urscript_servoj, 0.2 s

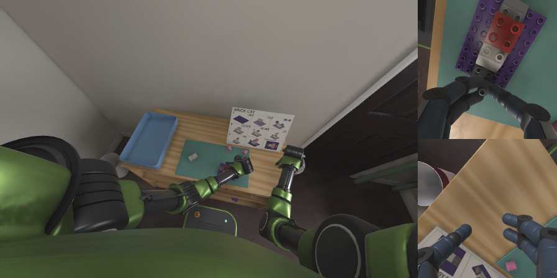R joints 16 3 95 -17 -61 -153, 521 -379 145, 0 0 -100, -77 64 0, 42, tips 0 -30 145, 12 29 146, -12 29 146. L joints -48 15 65 -34 -64 -110, 448 -112 59, -7 -1 -100, 98 20 -7, 5, tips 0 10 145, 12 -14 146, -12 -11 146. Torso joints 734. Base. Camera 100 11 984, 51 10 -85, 19 -98 0
servoj([0.2843, 0.0496, 1.6498, -0.2964, -1.0627, -2.6744]) # right
rq_move(171) # right
set_thumb([0.000, -0.030, 0.145]) # right
set_index([0.012, 0.029, 0.146]) # right
set_middle([-0.012, 0.029, 0.146]) # right
servoj([-0.8321, 0.2591, 1.1397, -0.5950, -1.1184, -1.9215]) # left
rq_move(245) # left
set_thumb([0.000, 0.010, 0.145]) # left
set_index([0.012, -0.014, 0.146]) # left
set_middle([-0.012, -0.011, 0.146]) # left
set_torso([0.734])
set_base([0.000, 0.000, 0.0000])

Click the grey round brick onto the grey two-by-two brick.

set_index([0.012, 0.028, 0.146]) # right
servoj([-0.8329, 0.2631, 1.1194, -0.6007, -1.1054, -1.9098]) # left
rq_move(255) # left
set_thumb([0.000, 0.004, 0.142]) # left
set_index([0.012, -0.008, 0.144]) # left
set_middle([-0.012, -0.008, 0.145]) # left
